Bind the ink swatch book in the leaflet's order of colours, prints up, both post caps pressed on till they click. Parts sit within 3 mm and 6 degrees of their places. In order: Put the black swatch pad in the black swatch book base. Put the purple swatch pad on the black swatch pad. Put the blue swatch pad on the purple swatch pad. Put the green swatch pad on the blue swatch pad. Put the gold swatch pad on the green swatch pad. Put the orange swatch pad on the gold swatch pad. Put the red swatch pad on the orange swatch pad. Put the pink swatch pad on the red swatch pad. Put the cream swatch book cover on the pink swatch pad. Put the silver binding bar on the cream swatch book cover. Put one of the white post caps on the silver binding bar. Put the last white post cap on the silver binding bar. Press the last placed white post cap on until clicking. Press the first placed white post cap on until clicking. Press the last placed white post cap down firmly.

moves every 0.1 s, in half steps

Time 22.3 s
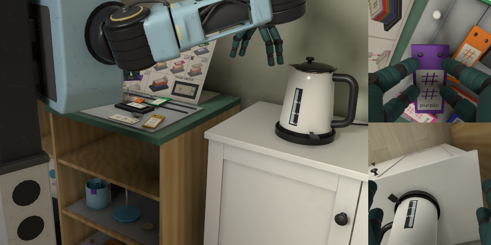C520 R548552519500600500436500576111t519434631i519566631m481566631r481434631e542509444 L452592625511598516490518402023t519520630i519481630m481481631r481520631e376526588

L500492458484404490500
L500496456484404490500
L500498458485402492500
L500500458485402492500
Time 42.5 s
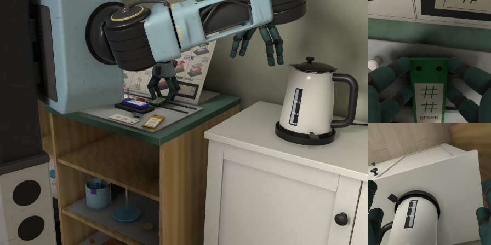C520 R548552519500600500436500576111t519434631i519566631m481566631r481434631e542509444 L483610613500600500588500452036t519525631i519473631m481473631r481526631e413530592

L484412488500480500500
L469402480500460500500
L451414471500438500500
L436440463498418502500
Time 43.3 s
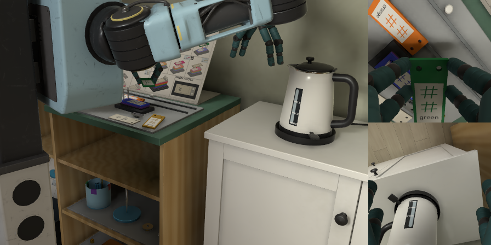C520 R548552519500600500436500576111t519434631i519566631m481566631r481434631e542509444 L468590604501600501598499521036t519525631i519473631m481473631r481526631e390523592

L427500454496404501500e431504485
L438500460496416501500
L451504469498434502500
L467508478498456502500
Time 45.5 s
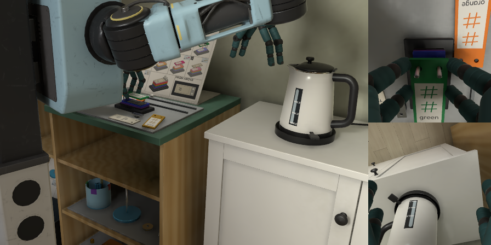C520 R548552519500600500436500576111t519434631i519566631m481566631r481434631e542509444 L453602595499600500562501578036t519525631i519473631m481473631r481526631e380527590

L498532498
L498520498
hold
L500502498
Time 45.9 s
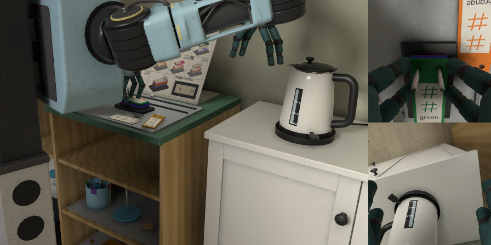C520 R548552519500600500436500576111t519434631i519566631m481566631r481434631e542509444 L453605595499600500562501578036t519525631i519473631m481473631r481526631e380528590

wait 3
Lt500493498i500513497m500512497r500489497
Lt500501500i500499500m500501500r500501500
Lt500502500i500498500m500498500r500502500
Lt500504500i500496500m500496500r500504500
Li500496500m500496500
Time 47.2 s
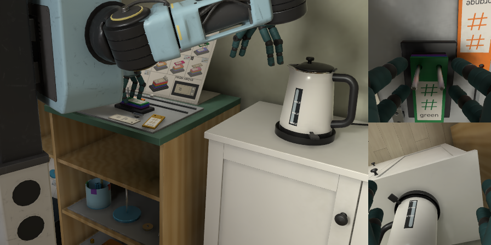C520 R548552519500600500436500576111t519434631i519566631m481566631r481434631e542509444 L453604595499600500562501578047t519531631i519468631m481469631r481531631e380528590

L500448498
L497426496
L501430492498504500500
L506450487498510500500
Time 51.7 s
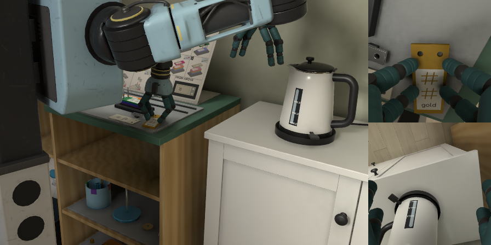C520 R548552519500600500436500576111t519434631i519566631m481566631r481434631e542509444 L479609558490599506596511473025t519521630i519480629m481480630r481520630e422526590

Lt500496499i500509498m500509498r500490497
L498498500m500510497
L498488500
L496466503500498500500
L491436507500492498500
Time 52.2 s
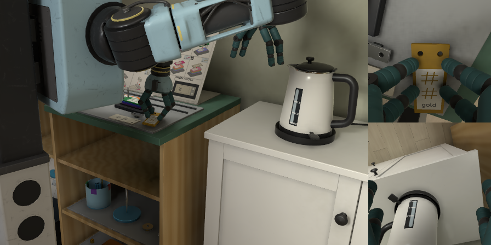C520 R549552519500600500436500576111t519434631i519566631m481566631r481434631e542509444 L479606559490599506596511474024t519520630i519481630m481480630r481520630e422525590

L481418523501478496500
L464416544501458494500
L449430568501436494500
L436454588501420492500e388488510
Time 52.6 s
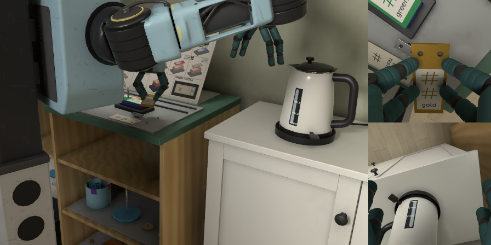C520 R548552519500600500436500576111t519434631i519566631m481566631r481434631e542509444 L473593567493600504600507501024t519520630i519481630m481480630r481520630e410520592

L429474597501410492500
L423488602501404492500i500509497
L425496599501404492500
L429500595499410492500
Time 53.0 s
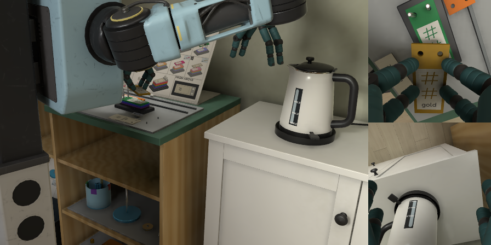C520 R548552519500600500436500576111t519434631i519566631m481566631r481434631e542509444 L462591582497600501588502548024t519520630i519481630m481480630r481520630e388522592

L440500579499424494500
L456500559499444496500
L473500534500464500500
L486500516
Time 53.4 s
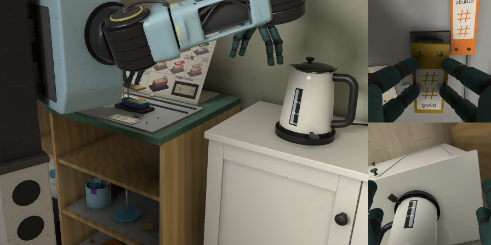C520 R548552519500600500436500576111t519434631i519566631m481566631r481434631e542509444 L453591594500600500563500578024t519520630i519481630m481480630r481520630e377525589

hold
hold
L500500498502500500500
hold
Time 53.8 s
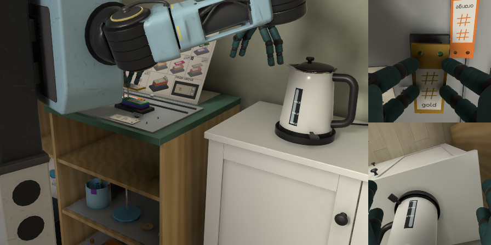C520 R548552519500600500436500576111t519434631i519566631m481566631r481434631e542509444 L453591595500600500562500579024t519520630i519481630m481480630r481520630e377525589

hold
hold
L503500493
L509502489498498498500
L514502484
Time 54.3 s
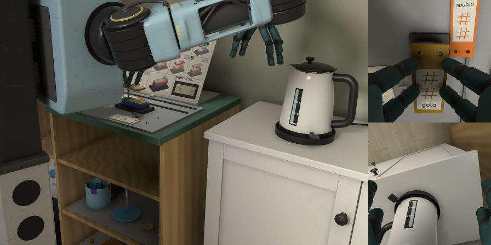C520 R548552519500600500436500576111t519434631i519566631m481566631r481434631e542509444 L453591594500600500561500579024t519520630i519481630m481480630r481520630e377525589

L514504484
L510504488
L505506493
L502506498
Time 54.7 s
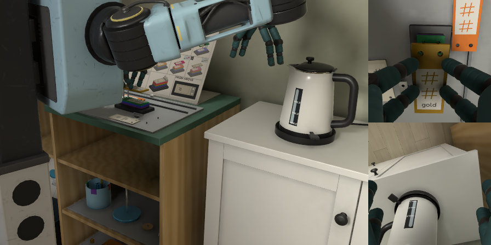C520 R548552519500600500436500576111t519434631i519566631m481566631r481434631e542509444 L456592592501600499561500579024t519520630i519481630m481480630r481520630e379525590

L500506498
L498508498
L498510498
L498520498
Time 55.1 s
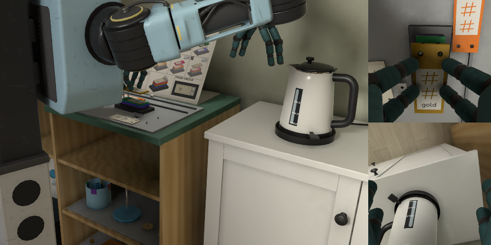C520 R548552519500600500436500576111t519434631i519566631m481566631r481434631e542509444 L456594592501600499561500579024t519520630i519481630m481480630r481520630e380525590

L500530498e508500503
L500536498e515502504
L500536498e515504504
L499528496e510504503
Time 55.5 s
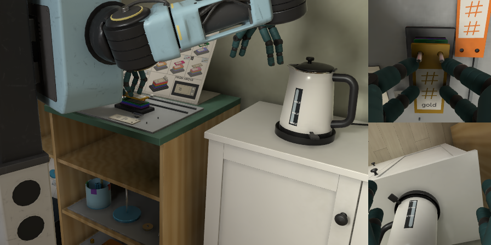C520 R548552519500600500436500576111t519434631i519566631m481566631r481434631e542509444 L456599592501600499561500579024t519520630i519481630m481480630r481520630e381526590

L500518498
L498508498
hold
hold
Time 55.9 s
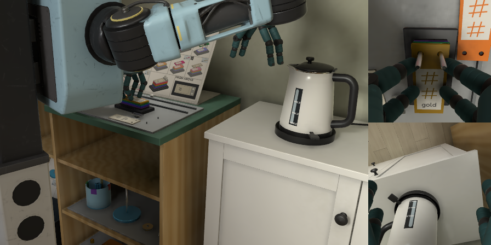C520 R548552519500600500436500576111t519434631i519566631m481566631r481434631e542509444 L456602592501600499561500579024t519520630i519481630m481480630r481520630e381526590

hold
L500500498t500497500i500507498m500508498r500492498
Lt500503501i500500499m500500499r500500499
Lt500509501i500491501m500491501r500508501
Lt500511501i500488501m500488501r500511501
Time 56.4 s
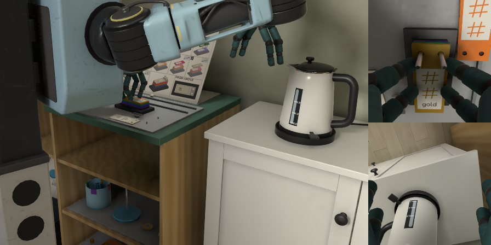C520 R548552519500600500436500576111t519434631i519566631m481566631r481434631e542509444 L456602592501600499561500579032t519525631i519477630m481477630r481523630e381526590

Lt500511501i500489501r500511501
L500498498t500505500r500506500
Lt500501500r500503500
hold
L500488498
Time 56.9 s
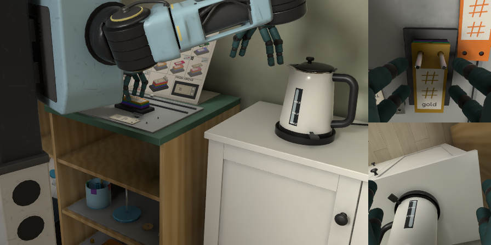C520 R548552519500600500436500576111t519434631i519566631m481566631r481434631e542509444 L456602592501600499561500579047t519532631i519469631m481469631r481531631e381526590

L498470498
L498450498
L498438498502502500500
L498446500502512500500
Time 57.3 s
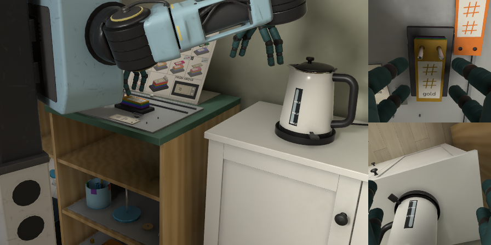C520 R548552519500600500436500576111t519434631i519566631m481566631r481434631e542509444 L455597592501600500561500579047t519532631i519469631m481469631r481531631e380525590

L497468505502528500500
L495488511502548500500
L494496517504568499500
L491498520508582501500
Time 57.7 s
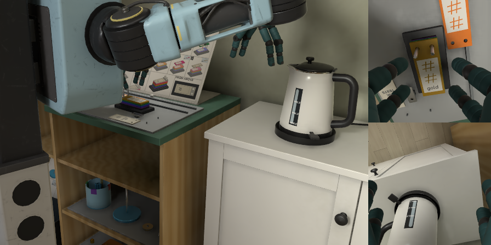C520 R548552519500600500436500576111t519434631i519566631m481566631r481434631e542509444 L455591594502600501575498566047t519532631i519469631m481469631r481531631e378525589

L489498522508592501500
L489498522508594501500e493500497
L491498521508594501500e493496497
L491498521510594501500
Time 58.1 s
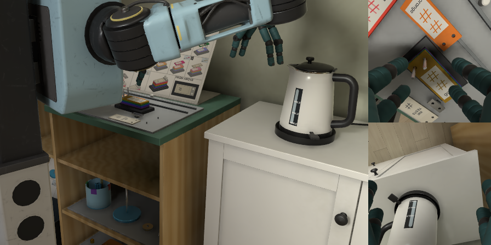C520 R548551519500600500436500576111t519434631i519566631m481566631r481434631e542509444 L453591598502600504599497517047t519532631i519469631m481469631r481531631e376525589

L491500521510596503500
L489500522510596503500
L489500522511596505500
L489498524511594505500
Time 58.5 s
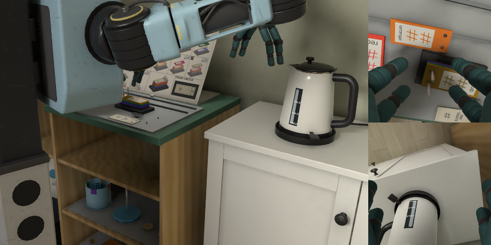C520 R548552519500600500436500576111t519434631i519566631m481566631r481434631e542509444 L452592603505600508588499453047t519532631i519469631m481469631r481531631e374526588

L491498523511594507500
L491498521511594507500
L491498521513594508500
L489498522513594508500
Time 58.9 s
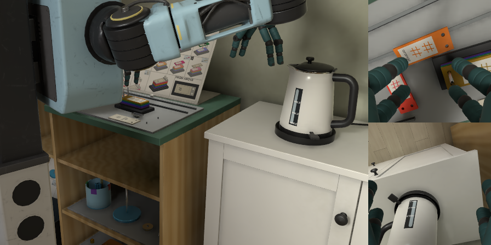C520 R548552519500600500436500576111t519434631i519566631m481566631r481434631e542509444 L450591607506599511549507413047t519532631i519469631m481469631r481531631e372527587

L489498522513594508500
L489498524514594510500
L491500521514594510500
L491502521514590512500
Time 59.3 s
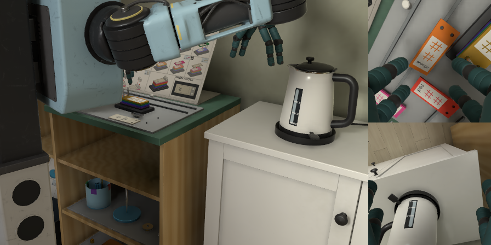C520 R548552519500600500436500576111t519434631i519566631m481566631r481434631e542509444 L449591611508599515500515401047t519532631i519469631m481469631r481531631e370528586

L491504520512584512500
Re500502502 L492518517512570510500e500496500
L495540511507550507500
L497552505505530503500
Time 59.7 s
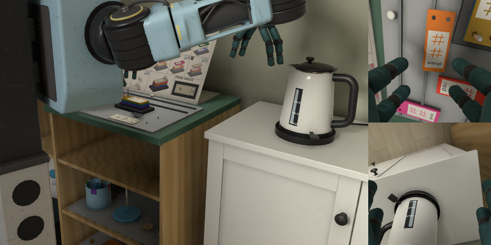C520 R548552519500600500436500576111t519434631i519566631m481566631r481434631e542509444 L447594615509598517454519414047t519532631i519469631m481469631r481531631e369528586

L498550500502514502500
L498536498
hold
hold
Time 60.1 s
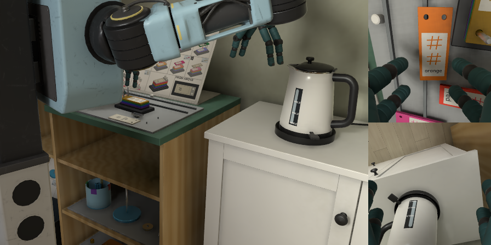C520 R548552519500600500436500576111t519434631i519566631m481566631r481434631e542509444 L447602616510598518445520419047t519532631i519469631m481469631r481531631e370528586

hold
hold
L500512498t500497500i500503500m500504500r500496500
L500524500498500498500t500494499i500509499m500509499r500491499
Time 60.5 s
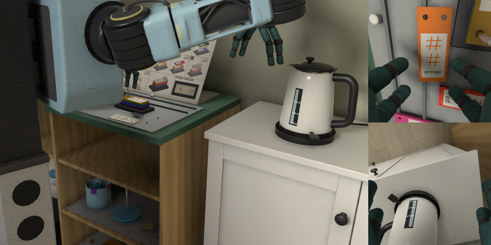C520 R548552519500600500436500576111t519434631i519566631m481566631r481434631e542509444 L447603615510598517446520419044t519530631i519470631m481470631r481530631e370529586

L500532500t500498500i500503500m500503500r500497500
L500532498t500501500i500498500m500498500r500502500
L500526498
L500518498
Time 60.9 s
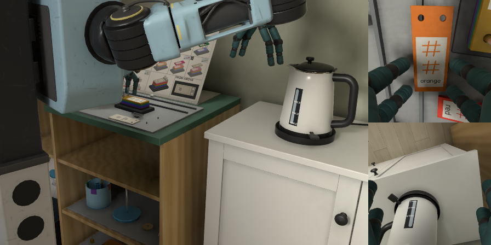C520 R548552519500600500436500576111t519434631i519566631m481566631r481434631e542509444 L447609616510598516446519418043t519530631i519471631m481471631r481529631e372529587

L500510498
hold
hold
Lt500495500i500504500m500505500r500495500
hold
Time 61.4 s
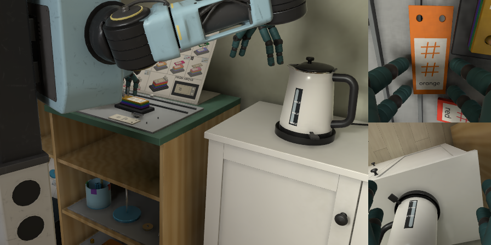C520 R548552519500600500436500576111t519434631i519566631m481566631r481434631e542509444 L447610616510598516446519418043t519529631i519470631m481471631r481529631e372529587

Li500504500
Lt500495500i500504500m500504500r500495500
Lt500501500i500504500m500499500r500495500
Lt500499500i500501500m500501500r500499500
Lt500496499i500506499m500507499r500495499
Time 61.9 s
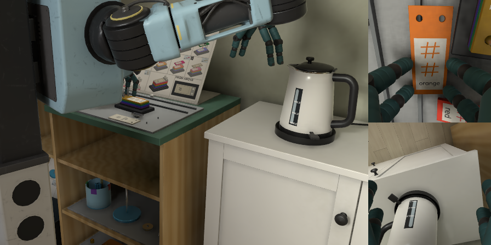C520 R548552519500600500436500576111t519434631i519566631m481566631r481434631e542509444 L447610616510598516446519418035t519525631i519474631m481474631r481524631e372529587

Lt500494498i500507498m500510498r500493498
Lt500494499i500508498r500492498
Lt500495499i500507498m500508498r500493498
Lt500496500i500507499m500507499r500493499
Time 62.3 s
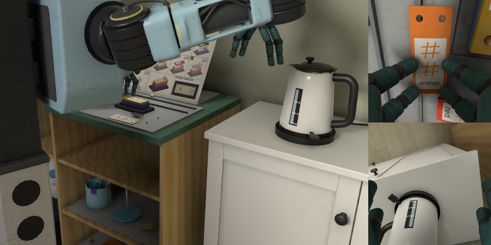C520 R548551519500600500436500576111t519434631i519566631m481566631r481434631e542509444 L447609616510598517446520418024t519520630i519480629m481480630r481520630e372529587

Lt500496499i500506499m500507498r500492498
Lt500495499i500507499m500508498r500491498
Lt500494498i500508497m500509497r500490496
hold
L498492498
L498478498i500509498
L500450498r500490497
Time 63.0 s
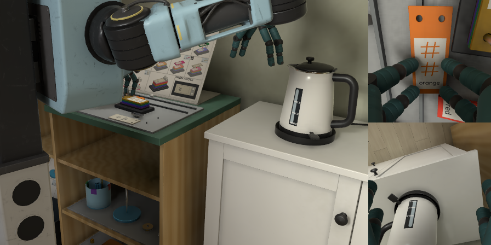C520 R548552519500600500436500576111t519434631i519566631m481566631r481434631e542509444 L447607616510598517446520418024t519520630i519480630m481480630r481520630e371529587

L499426496
L501416496500494500500
L501420496498486498500
L505440495493466497500
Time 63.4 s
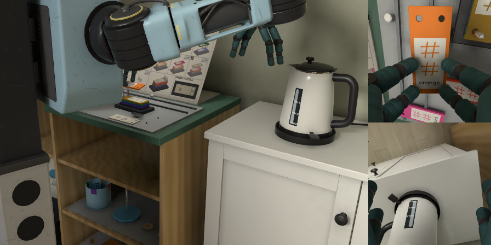C520 R548551519500600500436500576111t519434631i519566631m481566631r481434631e542509444 L447594615510598517450520415023t519520630i519480630m481480630r481520630e369528585

L509462495491446493500
L513482494489424491500
L513492492486412490500
L513496490486404490500e523488509
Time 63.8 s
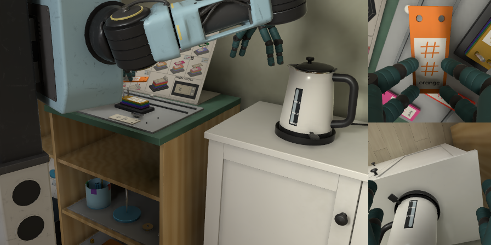C520 R548552519500600500436500576111t519434631i519566631m481566631r481434631e542509444 L449591615509599514494514401023t519520630i519480630m481480630r481520630e371527586

L513498490486402490500e523486509
L515498490489402491500
L515498492489402491500
L515498490489402491500
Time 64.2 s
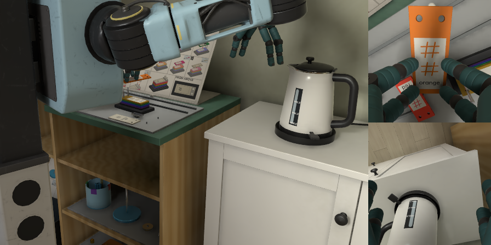C520 R548552519500600500436500576111t519434631i519566631m481566631r481434631e542509444 L452591613507599511545507411023t519520630i519480630m481480630r481520630e374525588

L515498490489400493500
L513500490489400493500
L515498492489400495500
L515498492489400495500
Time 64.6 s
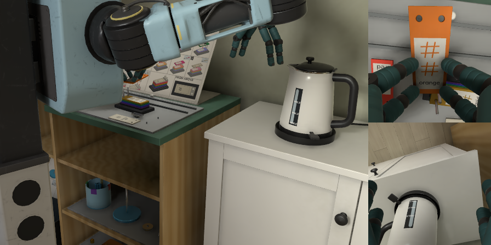C520 R548552519500600500436500576111t519434631i519566631m481566631r481434631e542509444 L454591612505600508588499452023t519520630i519480630m481480630r481520630e378525589

L515498492492400497500e523492507
L515498490492400497500e525488507
L513498490494400499500
L513498490492400499500
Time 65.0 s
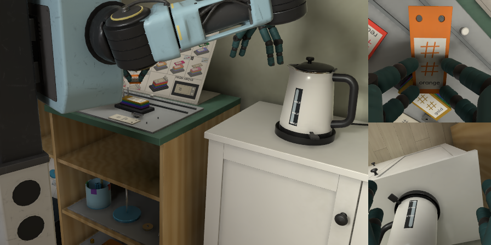C520 R548552519500600500436500576111t519434631i519566631m481566631r481434631e542509444 L457591611503600504599497511023t519520630i519480630m481480630r481520630e382523590

L515498490494402499500
L515498492494406501500
L513498492494414501500
L509500493496432501500
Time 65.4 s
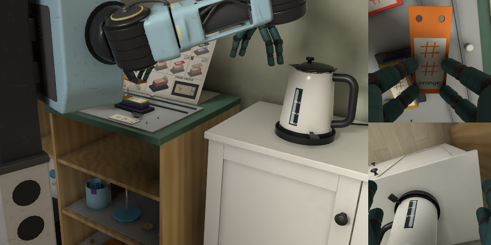C520 R548552519500600500436500576111t519434631i519566631m481566631r481434631e542509444 L460591610501600501573499568023t519520630i519480630m481480630r481520630e385523591

L505500495498454500500
L501498496498474500500
hold
hold
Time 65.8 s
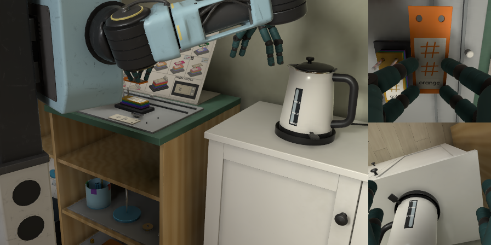C520 R548552519500600500436500576111t519434631i519566631m481566631r481434631e542509444 L460591609500600500562500579023t519520630i519480630m481480630r481520630e386523592

hold
L502500484
L503500465e502494500
L507498432e504490499
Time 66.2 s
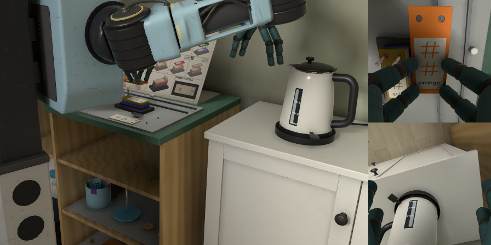C520 R548552519500600500436500576111t519434631i519566631m481566631r481434631e542509444 L461591606500600500562500579023t519520630i519480630m481480630r481520630e386523591

L511498406
L512498397
L509500406
L505504435
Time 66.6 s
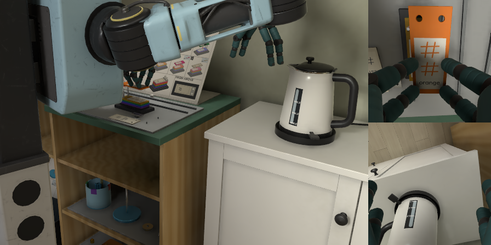C520 R548552519500600500436500576111t519434631i519566631m481566631r481434631e542509444 L463591590500600501562499579023t519520630i519480630m481480630r481520630e387522591

L503506461
L500508484
L499508494
L500508498500498500500
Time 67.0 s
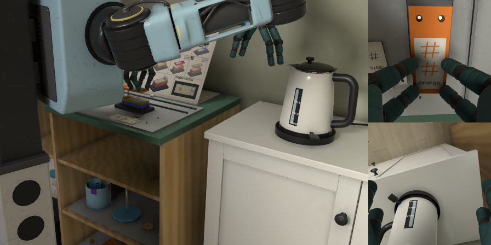C520 R548552519500600500436500576111t519434631i519566631m481566631r481434631e542509444 L463592587500600500562500579023t519520630i519480630m481480630r481520630e388522592

L500508498
L500508498
L498512498500500500500
L500528498
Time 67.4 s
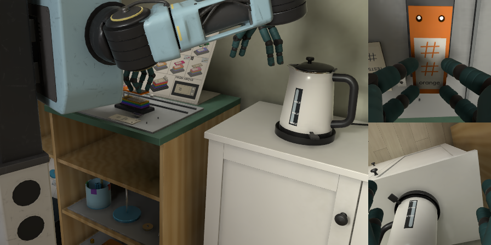C520 R548552519500600500436500576111t519434631i519566631m481566631r481434631e542509444 L463594587500600500561500579023t519520630i519480630m481480630r481520630e388522592

L500544498
L500540498
L500526498
L500512498
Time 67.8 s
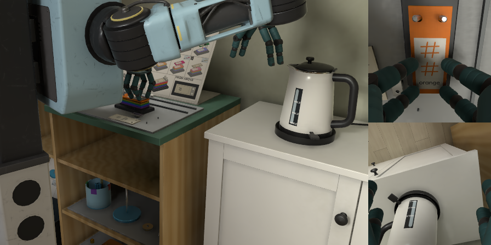C520 R548552519500600500436500576111t519434631i519566631m481566631r481434631e542509444 L463601587500600500561500579023t519520630i519480630m481480630r481520630e390524592

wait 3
Lt500496499i500507498m500508498r500492498
Lt500502500i500500499m500500499r500500499
Lt500509501i500491501m500491501r500509501
Lt500512501i500488501m500488501r500512501
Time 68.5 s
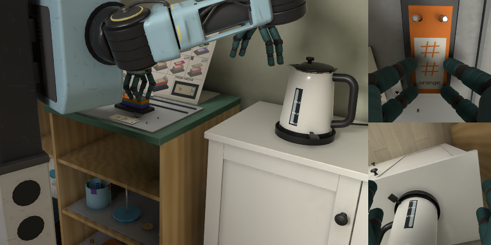C520 R548552519500600500436500576111t519434631i519566631m481566631r481434631e542509444 L463601587500600500561500579032t519525630i519477630m481477630r481523630e390525592

Li500488501
L498498498
Lt500501500i500497500
hold
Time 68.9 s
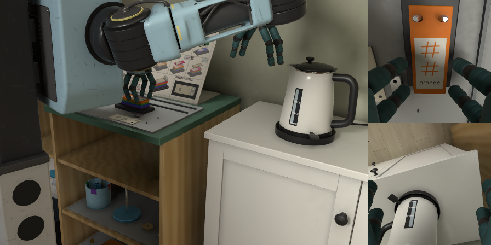C520 R548552519500600500436500576111t519434631i519566631m481566631r481434631e542509444 L463601587500600500561500579047t519532631i519468631m481469631r481531631e390525592

L498488498
L498470498500498500500
L488454504500486500500
L475446512500470500500
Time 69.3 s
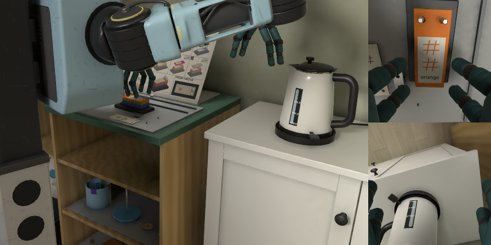C520 R548552519500600500436500576111t519434631i519566631m481566631r481434631e542509444 L462596587500600500557500582047t519532631i519468631m481469631r481531631e388524592

L457456522500448500500
L440474531500428500500
L427490539500412500500
L421496543500404502500
